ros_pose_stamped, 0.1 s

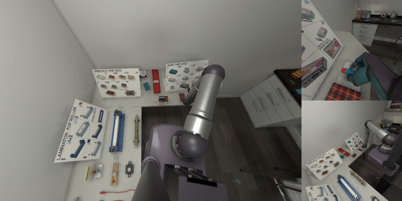R 573 -158 867, 56 12 -82, 21 -98 0, 6, tips 15 31 124, 16 61 125, 7 44 67, -10 41 59, -22 41 54. Base. Camera 5 163 1770, 44 7 -89, 16 -99 0
pose: {position: {x: 0.5730, y: -0.1579, z: 0.8668}, orientation: {x: -0.947, y: -0.102, z: -0.302, w: 0.032}}
gripper: {position: 0.0058}
thumb: {thumb_x: 0.0152, thumb_y: 0.0315, thumb_z: 0.1240}
index: {index_x: 0.0159, index_y: 0.0608, index_z: 0.1245}
middle: {middle_x: 0.0067, middle_y: 0.0437, middle_z: 0.0667}
ring: {ring_x: -0.0103, ring_y: 0.0414, ring_z: 0.0593}
little: {little_x: -0.0216, little_y: 0.0411, little_z: 0.0536}
base: {forward: 0.0000, left: 0.0000, turn_left: 0.000}

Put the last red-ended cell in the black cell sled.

pose: {position: {x: 0.5728, y: -0.1516, z: 0.8730}, orientation: {x: -0.946, y: -0.124, z: -0.296, w: 0.035}}
gripper: {position: 0.0000}
thumb: {thumb_x: 0.0154, thumb_y: 0.0351, thumb_z: 0.1231}
index: {index_x: 0.0163, index_y: 0.0574, index_z: 0.1236}
middle: {middle_x: 0.0067, middle_y: 0.0436, middle_z: 0.0666}
ring: {ring_x: -0.0105, ring_y: 0.0417, ring_z: 0.0591}
little: {little_x: -0.0212, little_y: 0.0411, little_z: 0.0535}
base: {forward: 0.0002, left: 0.0000, turn_left: 0.000}
